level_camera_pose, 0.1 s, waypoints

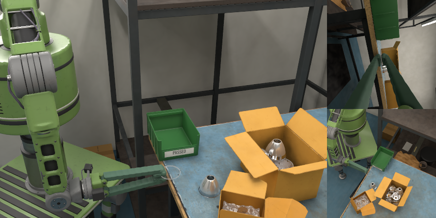R -19 719 869, 96 -1 28, 0 -100 0, 1. Camera 729, 0 48 88, 100 1 0
R495680467596499528500400500001

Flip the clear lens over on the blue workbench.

R496682467596500527500400500015
